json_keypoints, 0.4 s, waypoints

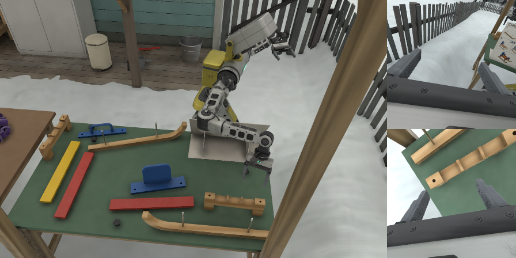R 339 -634 198, -2 -39 -92, -100 6 -1, 90. L 316 404 265, 59 -78 -19, -80 -60 -3, 110. Base. Camera 354 -1517 1318, -24 68 -69, 93 36 2
{"right": {"points": [340.8, -587.0, 308.0, 393.7, -637.1, 198.0, 284.1, -630.6, 197.1]}, "left": {"points": [245.2, 497.8, 287.2, 264.6, 364.9, 263.0, 368.4, 443.0, 266.3]}, "base": [0.0, 0.0, 0.000]}

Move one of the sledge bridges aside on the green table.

{"right": {"points": [263.7, -644.0, 285.5, 329.8, -681.9, 177.8, 223.2, -708.3, 177.6]}}
